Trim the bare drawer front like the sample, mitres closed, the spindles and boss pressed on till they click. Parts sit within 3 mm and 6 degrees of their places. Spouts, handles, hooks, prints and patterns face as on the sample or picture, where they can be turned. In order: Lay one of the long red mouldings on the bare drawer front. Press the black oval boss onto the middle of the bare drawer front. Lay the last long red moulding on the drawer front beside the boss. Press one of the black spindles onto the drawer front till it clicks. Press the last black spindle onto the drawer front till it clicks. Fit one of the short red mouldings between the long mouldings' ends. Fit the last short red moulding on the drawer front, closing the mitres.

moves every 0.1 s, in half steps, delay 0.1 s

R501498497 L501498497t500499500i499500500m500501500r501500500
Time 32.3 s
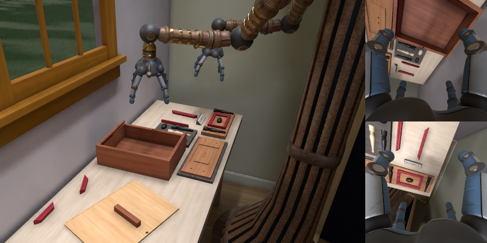C528 R547649690488599501572509568196t500390679i609500679m500609679r391500679e660573694 L468640578499599513435509424195t500610679i610500679m500390679r390500679e571575587

R491506496500486500500t500506500i494500500m500494500r506500500 L495500480500496500500t500494500i494500500m500506500r506500500
R475520494503464501500t500512500i489500500m500489500r511500500 L488504453501490497500t500489500i488500500m500512500r512500500
R467528492505444501500t500511500i489500500m500489500r511500500e459476525 L478510424502472492500t500489500i488500500m500512500r512500500e448494494
R467528492509430504500t500508500i489500500m500489500r511500500e459466529 L470514404503448486500t500491500i489500500m500511500r511500500e423478499
R470524492512422505500t500505500i489500500m500489500r511500500e462462530 L469512397506432483500t500494500i489500500m500511500r511500500e408468499
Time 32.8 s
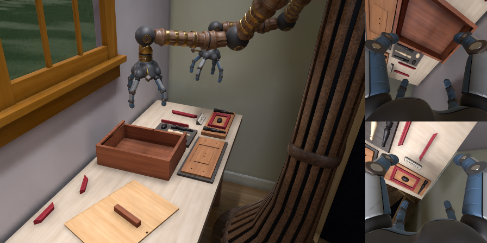C528 R541655689487599499540506591173t500403679i596500679m500596679r404500679e652568699 L464642563502599514454513412172t500596679i595500679m500405679r405500679e561573586

R473522493514420503500t500505500i489500500m500489500r511500500e460464526 L472510398509424480500t500495500i489500500m500511500r511500500e402464491
R473522493514422503500t500506500i489500500m500489500r511500500e454464525 L476510400512422481500t500494500i489500500m500511500r511500500e400464485
R473524493514422501500t500507500i489500500m500489500r511500500e446464523 L477510402513422483500t500493500i489500500m500511500r511500500e401464478
R473524493513420499500t500508500i489500500m500489500r511500500e439464518 L477510402515422486500t500492500i489500500m500511500r511500500e403466469
R473522493514422496500t500508500i489500500m500489500r511500500e432464515 L474512401517424490500t500492500i489500500m500511500r511500500e405466461
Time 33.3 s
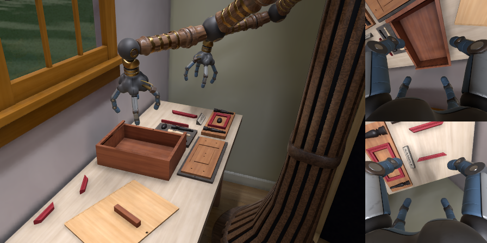C528 R532663688486599502458492591143t500415679i577500679m500577679r423500679e639557706 L455646535502595531536528411141t500584679i577500679m500423679r423500679e534563581

R470522492513422495500t500509500i489500500m500489500r511500500e425464510 L475512403519424493500t500491500i488500500m500512500r512500500e410468454
R470524492509422492500t500509500i489500500m500489500r511500500e419468504 L477512402520422495500t500491500i488500500m500512500r512500500e415470451
R470524492507422489500t500509500i488500500m500488500r512500500e416470499 L478512401521422497500t500491500i488500500m500512500r512500500e421470449
R471522494506420490500t500509500i488500500m500488500r512500500e414476493 L479512403522424501500t500491500i488500500m500512500r512500500e427470448
R471522494503420489500t500510500i488500500m500488500r512500500e416482485 L479510406520424507500t500489500i488500500m500512500r512500500e437470449
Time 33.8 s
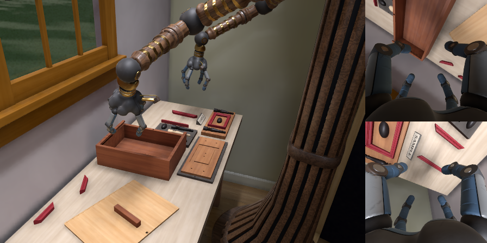C528 R523670687493600502407493536111t500429679i560500679m500560679r440500679e619548707 L447649509476587543585540466109t500570679i559500679m500441679r441500679e511555567

R471522494503420489500t500512500i487500500m500487500r513500500e419488478 L479510406518422508500t500488500i488500500m500512500r512500500e444470452
R473524493501420490500t500512500i487500500m500487500r513500500e424496473 L480512407518422510500t500488500i487500500m500513500r513500500e450468455
R471524494500420493500t500513500i487500500m500487500r513500500e432502471 L480512407515422514500t500487500i487500500m500513500r513500500e455468459
R469524495500434496500t500513500i489500500m500489500r511500500e443510471 L480512407512422516500t500487500i487500500m500513500r513500500e463468466
R472524496500454500500t500513499i494500499m500494499r506500499e455516471 L479512410511422519500t500487500i493500500m500506500r506500500e469470472
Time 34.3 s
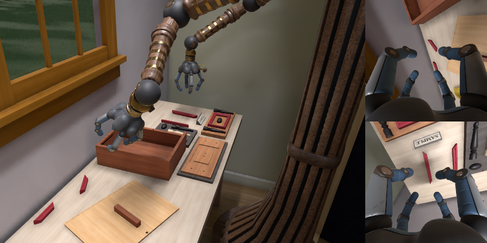C528 R516677685500600500404500472076t500448679i543500679m500543679r457500679e601547701 L441652485443577527581549532073t500551679i542500679m500458679r458500679e497547554

R482516497501476502500t500513499i496500499m500496499r504500499 L478512413508422521500t500487500i494500500m500506500r506500500e477472481
R495506499501492502500t500504498i492500497m500492497r508500497 L479512415503420521500t500487500i496500500m500504500r504500500e505502509
Rt500512495i478500491m500478491r522500491 L477510411500426519500t500492497i485500495m500515495r515500495e530532527
Rt500503501i500500501m500500501r500500501 L476510409499438517500t500498499i498500499m500502499r502500499e520528509
R504498500500500500500t500506499i495500498m500495498r505500498 L477508423497456514500t500499500e499512487
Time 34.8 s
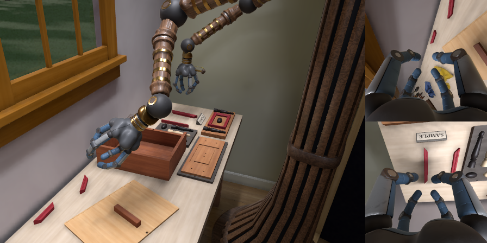C528 R513679685500600500408500461044t500464676i527500674m500527674r473500674e598548699 L433656459425564484532557576045t500536677i529500677m500470677r471500677e496548552

Rt500513495i486500493m500486493r514500493 L482508443497478507500m500495502r495500502
R501498497t500498502i508500503m500508503r492500503 L489504467i503500501
L496500489497498499500
Rt500491504
hold
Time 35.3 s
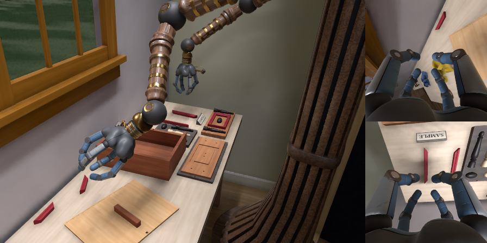C528 R513679685500600500408500461056t500462679i537500679m500537679r463500679e598548699 L430657450426562475522559578050t500535679i534500678m500466679r466500679e495549548

Ri502500500m500502500r498500500
hold
hold
R503496498 L503498498
hold
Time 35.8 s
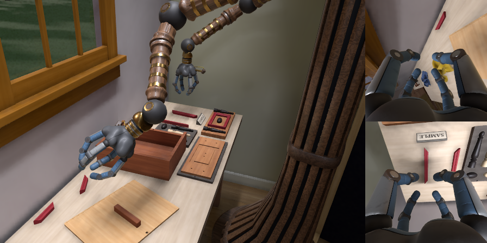C528 R513679685500600500408500461058t500461679i539500679m500539679r461500679e598548699 L430657451426562475522559578050t500535679i535500678m500466679r466500679e495549549

hold
R503498498
R503502498 L502502499
R502514499e494520494 L502512499e499514498
R502528499e492534495 L502528499e497528499
R502540499e494546494 L502542499e499542498
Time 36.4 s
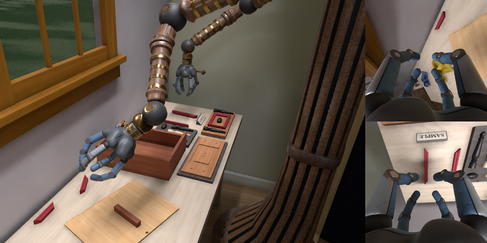C528 R513683685500600500408500461058t500461679i539500679m500539679r461500679e598551699 L431660450426562475523559578050t500535679i535500678m500466679r466500679e495552549

R502548499e492552491 L500550500e503550498
R502548499e492552491 L502548499e503548498
R502540499e494546494 L503540501e500542500
R502538499e495544496 L503538501e500542500
R503538498e495544496 L502538499e500542500
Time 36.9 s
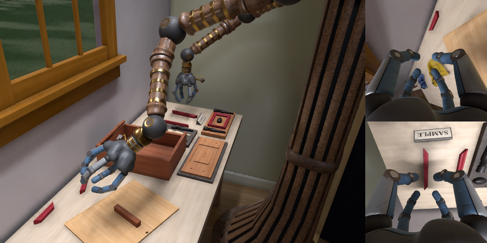C528 R513696685500600500408500461058t500461679i539500679m500539679r461500679e598564698 L430673451425562475522559578050t500535679i535500678m500466679r466500679e495565548

R503540498e494546494 L502540499e500542500
R503538501e494544494 L502538499e500540500
R502538499e494544494 L502538499e500540500
R502536499e495542496 L502536499e500538500
R502530499e495538499 L503530501e497534502
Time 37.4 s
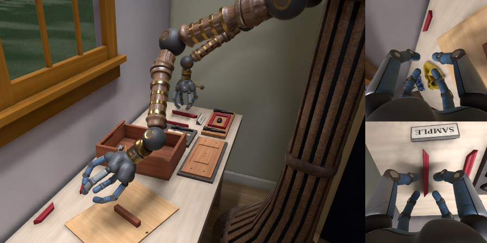C528 R513708685500600500408500461058t500461679i539500679m500539679r461500679e598575698 L430685450425562475523559578050t500535679i535500678m500466679r466500679e495576548

R503516501e497526502 L503516501e495522503
hold
hold
hold
hold
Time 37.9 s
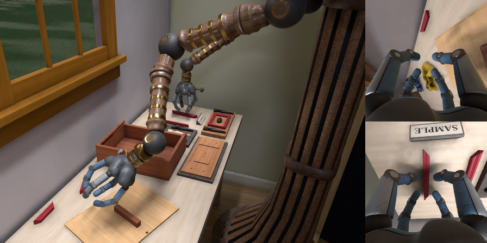C528 R513709685500600500408500461058t500461679i539500679m500539679r461500679e598578699 L431686451425562475523559578050t500535679i535500678m500466679r466500679e495579549

hold
R499512498t500504500i495500500m500495500r505500500 L502500499
R499524498
R502532499t500504500i495500500m500495500r505500500
R503532501t500504500i495500500m500495500r505500500
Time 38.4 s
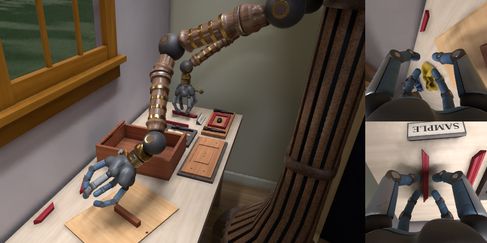C528 R513715685500600500408500461049t500466679i534500679m500534679r466500679e597581697 L430687450426562475523559578050t500535679i535500678m500466679r466500679e495579549

R503528501t500504500i495500500m500495500r505500500
R502518499t500504500i495500500m500495500r505500500
R502506499t500504500i495500500m500495500r505500500
R502500499t500504500i495500500m500495500r505500500
Rt500504500i495500500m500495500r505500500
